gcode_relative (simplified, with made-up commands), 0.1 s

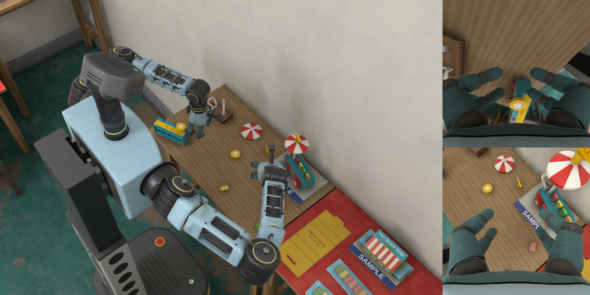R 462 -203 152, 41 50 -76, 77 -64 0, 70, tips 19 -43 131, 19 43 131, -19 43 131, -19 -43 131. L 412 118 84, 0 1 -100, -87 -50 -1, 36, tips 19 26 110, 19 -26 110, -19 -26 110, -19 26 110. Base. Camera -230 -840 1578, 35 46 -81, 78 -63 -2

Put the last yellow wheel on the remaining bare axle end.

T2 G91 G1 X7.6 Y-15.0 Z-6.5 A0.0 B0.0 C0.0 S35.0
T2 M100 (thumb) 0.0 -1.8 -0.6
T2 M100 (index) 0.0 1.7 -0.9
